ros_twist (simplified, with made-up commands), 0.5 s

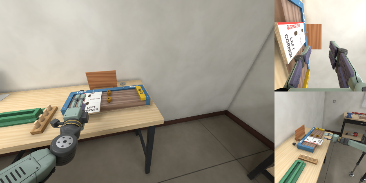R 737 104 172, 100 -10 0, 0 0 100, 45. Base. Camera 242 -27 493, 82 -26 -52, -30 -95 0

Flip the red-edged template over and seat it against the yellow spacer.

twist: {linear: {x: 0.002, y: 0.000, z: -0.105}, angular: {x: -0.02, y: -0.01, z: 0.00}}
gripper: {position: 0.040}
cmd_vel: {linear: {x: 0.000, y: 0.000}, angular: {z: 0.000}}
